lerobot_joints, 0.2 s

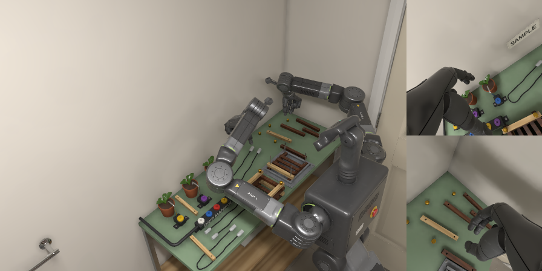R joints 104 52 -92 77 73 -107 106, 529 -417 192, -2 23 -97, 6 -97 -23, 20, tips 15 30 124, 24 64 125, 6 64 126, -10 40 66, -21 39 60. L joints 109 15 -74 92 71 -101 72, 484 -4 328, 0 0 -100, -100 0 0, 96, tips 15 12 123, 23 -106 124, 6 -106 125, -10 -40 66, -21 -39 60. Torso joints 313. Base. Camera -375 939 1391, 59 -51 -63, -71 -70 -10
{"right_j1.pos": 104.0, "right_j2.pos": 51.8, "right_j3.pos": -92.5, "right_j4.pos": 76.8, "right_j5.pos": 72.7, "right_j6.pos": -106.9, "right_j7.pos": 106.2, "right_grip.pos": 20, "right_thumb_x.pos": 15.2, "right_thumb_y.pos": 29.6, "right_thumb_z.pos": 124.2, "right_index_x.pos": 24.0, "right_index_y.pos": 64.0, "right_index_z.pos": 125.0, "right_middle_x.pos": 6.0, "right_middle_y.pos": 64.4, "right_middle_z.pos": 125.7, "right_ring_x.pos": -9.9, "right_ring_y.pos": 40.3, "right_ring_z.pos": 66.2, "right_little_x.pos": -21.5, "right_little_y.pos": 39.3, "right_little_z.pos": 59.8, "left_j1.pos": 109.3, "left_j2.pos": 15.2, "left_j3.pos": -73.6, "left_j4.pos": 91.8, "left_j5.pos": 71.5, "left_j6.pos": -101.2, "left_j7.pos": 72.1, "left_grip.pos": 100, "left_thumb_x.pos": 15.1, "left_thumb_y.pos": 12.3, "left_thumb_z.pos": 123.0, "left_index_x.pos": 23.2, "left_index_y.pos": -105.5, "left_index_z.pos": 124.3, "left_middle_x.pos": 6.0, "left_middle_y.pos": -106.1, "left_middle_z.pos": 125.3, "left_ring_x.pos": -9.7, "left_ring_y.pos": -40.1, "left_ring_z.pos": 66.4, "left_little_x.pos": -21.1, "left_little_y.pos": -39.1, "left_little_z.pos": 60.1, "t1.pos": 312.8, "forward.pos": 0.0, "left.pos": 0.0, "turn_left.pos": 0.0}

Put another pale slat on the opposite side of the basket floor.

{"right_j1.pos": 104.1, "right_j2.pos": 51.7, "right_j3.pos": -92.8, "right_j4.pos": 76.6, "right_j5.pos": 73.0, "right_j6.pos": -106.8, "right_j7.pos": 106.3, "right_grip.pos": 21, "right_thumb_x.pos": 14.9, "right_thumb_y.pos": 28.9, "right_thumb_z.pos": 124.2, "right_index_x.pos": 24.0, "right_index_y.pos": 64.0, "right_index_z.pos": 125.0, "right_middle_x.pos": 6.0, "right_middle_y.pos": 64.5, "right_middle_z.pos": 125.7, "right_ring_x.pos": -10.0, "right_ring_y.pos": 40.5, "right_ring_z.pos": 66.2, "right_little_x.pos": -21.6, "right_little_y.pos": 39.5, "right_little_z.pos": 59.2, "left_j1.pos": 109.2, "left_j2.pos": 15.2, "left_j3.pos": -73.7, "left_j4.pos": 91.8, "left_j5.pos": 71.4, "left_j6.pos": -101.1, "left_j7.pos": 72.2, "left_grip.pos": 100, "left_thumb_x.pos": 15.0, "left_thumb_y.pos": 12.0, "left_thumb_z.pos": 123.1, "left_index_x.pos": 23.1, "left_index_y.pos": -105.6, "left_index_z.pos": 124.3, "left_middle_x.pos": 6.0, "left_middle_y.pos": -106.2, "left_middle_z.pos": 125.3, "left_ring_x.pos": -9.8, "left_ring_y.pos": -40.1, "left_ring_z.pos": 66.2, "left_little_x.pos": -20.9, "left_little_y.pos": -39.2, "left_little_z.pos": 60.2, "t1.pos": 313.3, "forward.pos": 0.0, "left.pos": 0.0, "turn_left.pos": 0.0}
